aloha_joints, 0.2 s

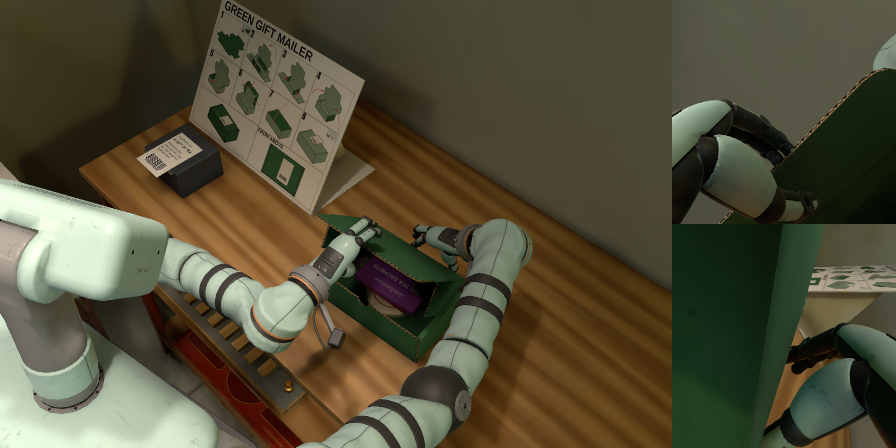R joints 62 20 -13 44 98 -88 -53, 649 -117 884, 19 15 -97, 11 98 17, 80, tips 12 -7 104, 18 85 106, 3 85 105. L joints 59 14 -66 111 -1 -112 110, 497 -69 1041, 83 -6 -56, -56 4 -83, 33, tips 13 -17 105, 17 -62 106, 4 -62 105. Torso joints 251. Base. Camera -62 -415 1865, 52 38 -76, 58 -81 -1
[1.032, 0.242, -1.145, 1.941, -0.016, -1.963, 1.917, 0.41, 0.013, -0.017, 0.105, 0.017, -0.062, 0.106, 0.004, -0.062, 0.105, 1.090, 0.354, -0.226, 0.774, 1.711, -1.533, -0.930, 0.99, 0.012, -0.007, 0.104, 0.018, 0.085, 0.106, 0.003, 0.085, 0.105, 0.251, 0.000, 0.000, 0.000]

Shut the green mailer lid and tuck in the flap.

[1.033, 0.245, -1.145, 1.939, -0.015, -1.956, 1.917, 0.41, 0.013, -0.016, 0.105, 0.017, -0.062, 0.106, 0.004, -0.062, 0.105, 1.089, 0.354, -0.226, 0.773, 1.712, -1.532, -0.931, 0.99, 0.013, -0.007, 0.105, 0.018, 0.085, 0.106, 0.003, 0.085, 0.105, 0.251, 0.000, 0.000, 0.000]
